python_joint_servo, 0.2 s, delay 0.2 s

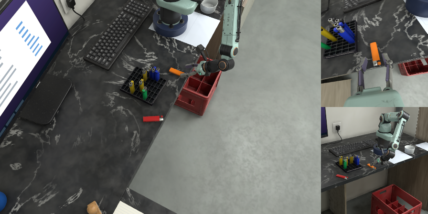R joints -76 67 -33 90 -4 68 -36, 250 195 45, 0 -74 -67, -100 0 -1, 41. Camera 905 399 991, -42 -21 -88, -45 89 0
arm.servo_j([-1.326, 1.175, -0.569, 1.563, -0.072, 1.183, -0.625])
arm.gripper.move(0.041)

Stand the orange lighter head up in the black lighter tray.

arm.servo_j([-1.307, 1.209, -0.550, 1.549, -0.075, 1.163, -0.617])
